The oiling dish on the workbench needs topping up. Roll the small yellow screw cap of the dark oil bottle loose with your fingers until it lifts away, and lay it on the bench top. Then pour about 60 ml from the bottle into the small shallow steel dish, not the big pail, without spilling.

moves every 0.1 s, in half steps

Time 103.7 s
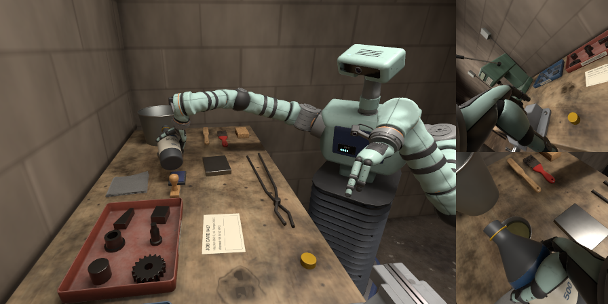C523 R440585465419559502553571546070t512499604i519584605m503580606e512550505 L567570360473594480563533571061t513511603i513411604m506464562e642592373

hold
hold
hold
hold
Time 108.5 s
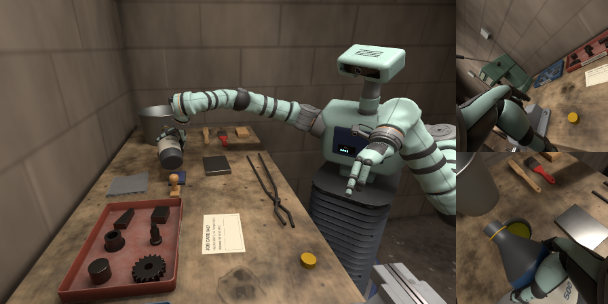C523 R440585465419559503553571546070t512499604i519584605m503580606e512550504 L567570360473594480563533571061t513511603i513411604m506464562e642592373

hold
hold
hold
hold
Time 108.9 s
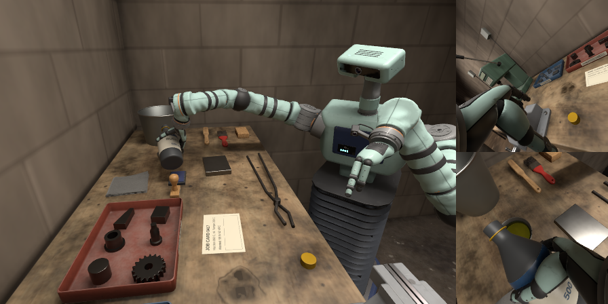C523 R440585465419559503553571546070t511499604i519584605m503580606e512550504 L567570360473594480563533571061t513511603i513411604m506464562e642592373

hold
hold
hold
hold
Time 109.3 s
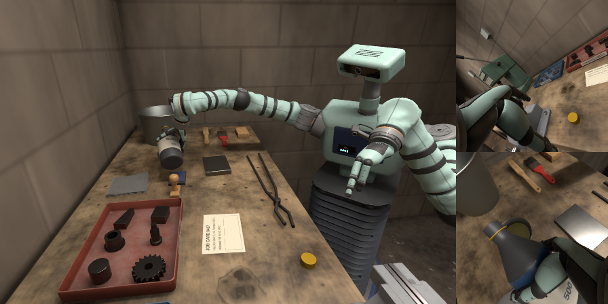C523 R440585465419559503553571546070t511499604i519584605m503580606e512550505 L567570360473594480563533571061t513511603i513411604m506464562e642592373

hold
hold
hold
hold
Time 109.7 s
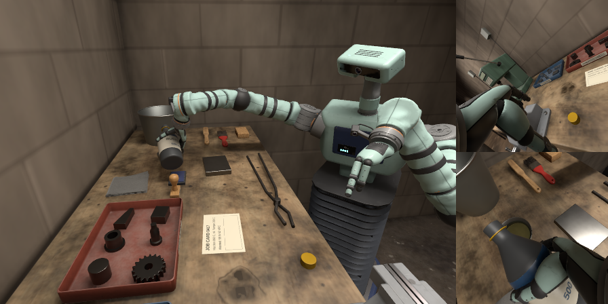C523 R440585465419559503553571546070t512499604i519584605m503580606e512550505 L567570360473594480563533571061t513511603i513411604m506464562e642592373

hold
hold
hold
hold
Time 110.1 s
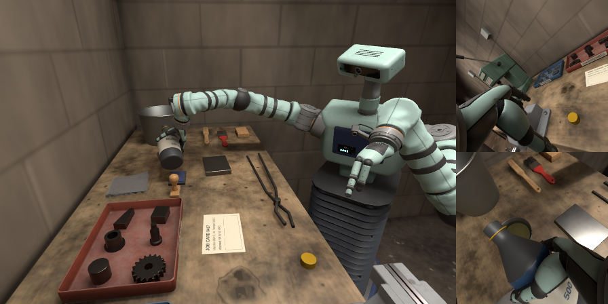C523 R440585465419559503553571546070t511499604i519584605m503580606e512550505 L567570360473594480563533571061t513511603i513411604m506464562e642592373

hold
hold
hold
hold
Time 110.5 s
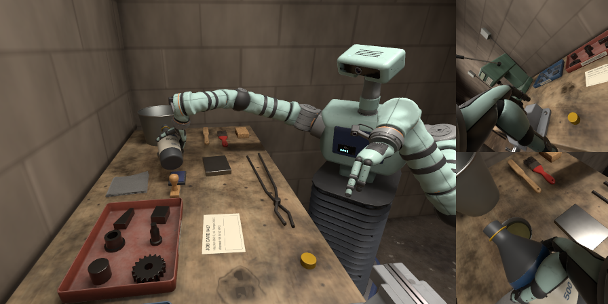C523 R440585465419559503553571546070t511499604i519584605m503580606e512550505 L567570360473594480563533571061t513511603i513411604m506464562e642592373

hold
hold
hold
hold
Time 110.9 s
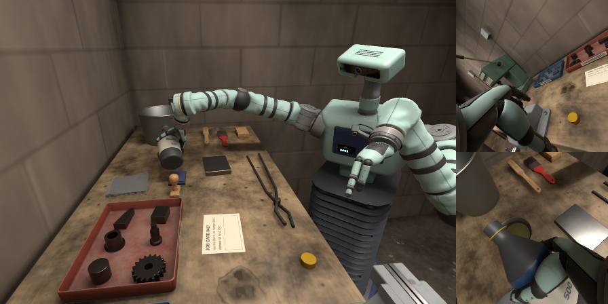C523 R440585465419559503553571546070t512499604i519584605m503580606e512550505 L567570360473594480563533571061t513511603i513411604m506464562e642592373

hold
hold
hold
hold
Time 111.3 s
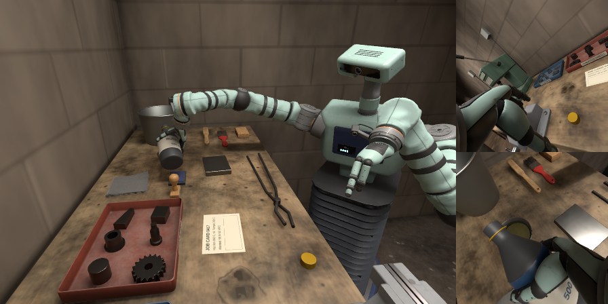C523 R440585465419559503553571546070t511499604i519584605m503580606e512550505 L567570360473594480563533571061t513511603i513411604m506464562e642592373

hold
hold
hold
hold
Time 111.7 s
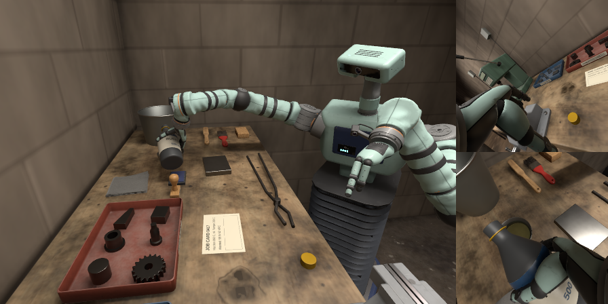C523 R440585465419559503553571546070t512499604i519584605m503580606e512550505 L567570360473594480563533571061t513511603i513411604m506464562e642592373

hold
hold
hold
hold
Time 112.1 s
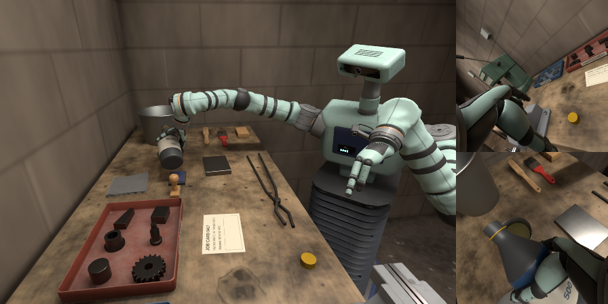C523 R440585465419559503553571546070t512499604i519584605m503580606e512550505 L567570360473594480563533571061t513511603i513411604m506464562e642592373

hold
hold
hold
hold
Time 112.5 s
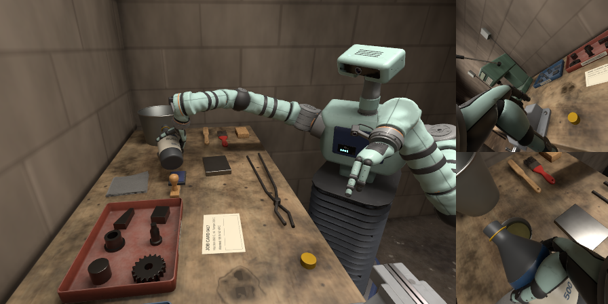C523 R440585465419559503553571546070t511499604i519584605m503580606e512550505 L567570360473594480563533571061t513511603i513411604m506464562e642592373

hold
hold
hold
hold
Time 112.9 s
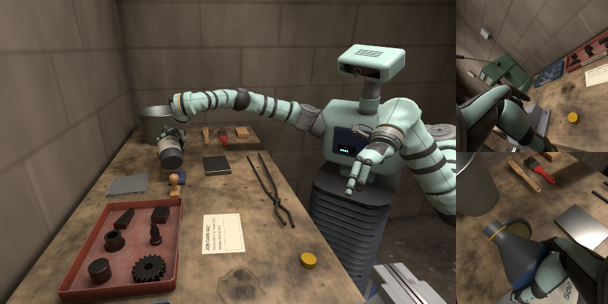C523 R440585465419559503553571546070t512499604i519584605m503580606e512550505 L567570360473594480563533571061t513511603i513411604m506464562e642592373

hold
hold
hold
hold
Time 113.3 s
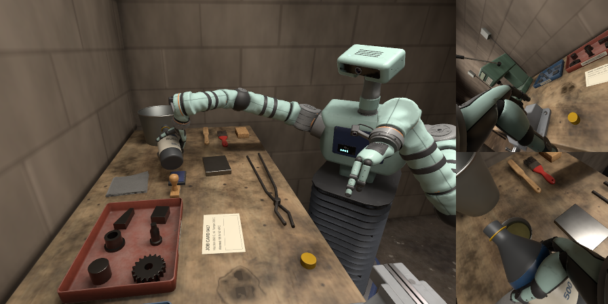C523 R440585465419559503553571546070t512499604i519584605m503580606e512550505 L567570360473594480563533571061t513511603i513411604m506464562e642592373

hold
hold
hold
hold
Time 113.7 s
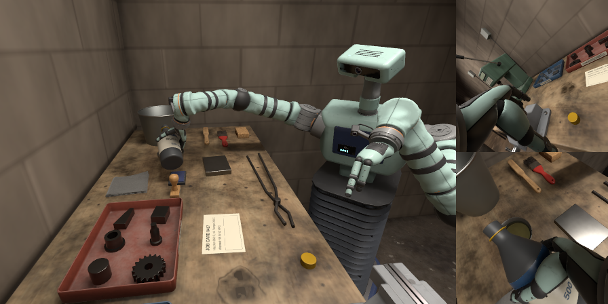C523 R440585465419559503553571546070t511499604i519584605m503580606e512550505 L567570360473594480563533571061t513511603i513411604m506464562e642592373

hold
hold
hold
hold
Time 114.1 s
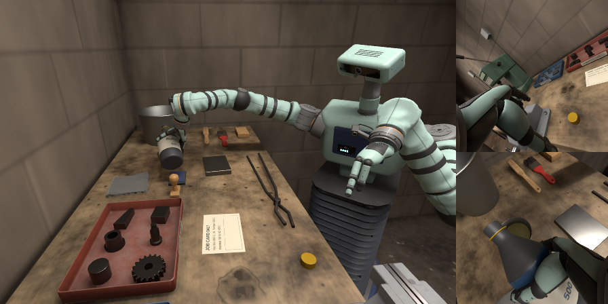C523 R440585465419559503553571546070t512499604i519584605m503580606e512550505 L567570360473594480563533571061t513511603i513411604m506464562e642592373

hold
hold
hold
hold
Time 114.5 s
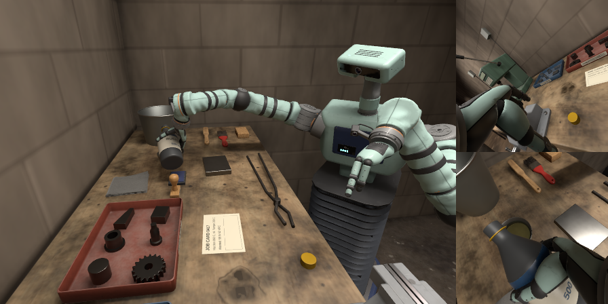C523 R440585465419559503553571546070t512499604i519584605m503580606e512550505 L567570360473594480563533571061t513511603i513411604m506464562e642592373

hold
R502492501503498502500
R496488502506494506500
R491486504511490509500
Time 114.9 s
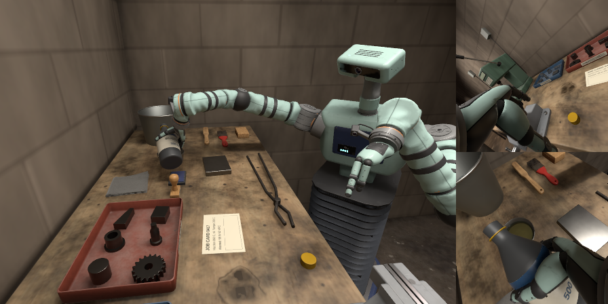C523 R439584465418557502551571549070t511499604i519584605m503580606e512550504 L567570360473594480563533571061t513511603i513411604m506464562e642592373

R487482506516488512500
R484480507517486515500
R482478508518484517500
R480478507520482517500
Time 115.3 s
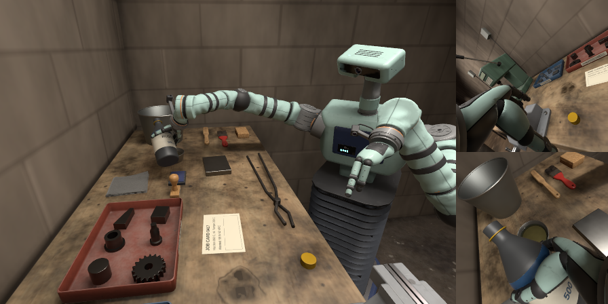C523 R434581467411547500535567565070t511499604i519584605m503580606e512550504 L567570360473594480563533571061t513511603i513411604m506464562e642592373

R480478507520482517500
R482478508520482517500e502498501
R481478509520482517500
R481476509519482518500
